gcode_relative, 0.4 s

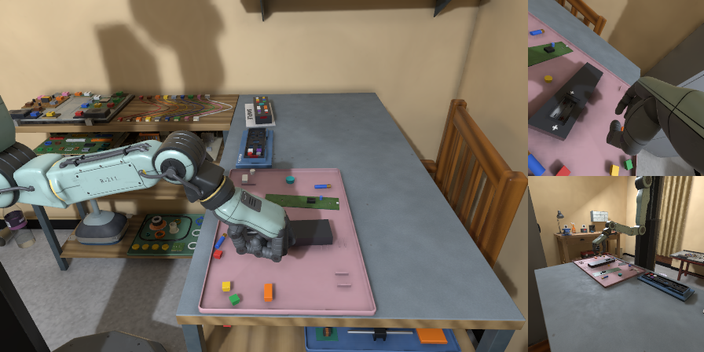R 533 -137 852, 2 0 -100, 95 -30 2, 5, tips 22 39 129, 24 74 131, 8 52 90, -14 48 79. Camera 433 -659 1359, 17 84 -52, 98 -22 -3

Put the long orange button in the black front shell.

G91 G1 X-5.3 Y-53.7 Z-20.6 A0.1 B0.1 C0.3 S5.0
